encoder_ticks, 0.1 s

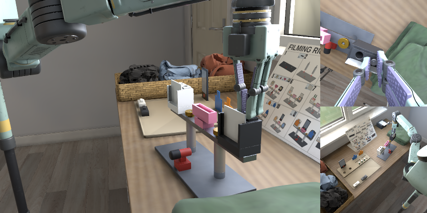R joints 68 107 -91 52 -76 99 -46, 725 -427 204, 0 -1 -100, 52 -85 0, 13. Torso joints 602. Base. Camera 464 -927 376, 17 94 -29, 98 -20 -5
2816,3262,1011,2643,1180,3177,1526,13,602,0,0,2048

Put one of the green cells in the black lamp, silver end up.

2817,3262,1011,2643,1180,3177,1526,21,602,0,0,2048
